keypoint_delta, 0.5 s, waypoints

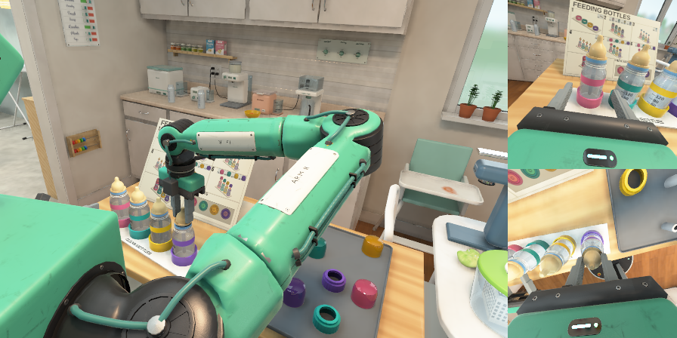R -154 437 644, 0 100 0, 83 0 -56, 33. L -412 512 745, 55 10 83, 83 1 -56, 76. Base. Camera 585, 3 42 91, 100 -6 0

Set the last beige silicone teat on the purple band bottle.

R500506500492500505508500494 L500500500 B500500500
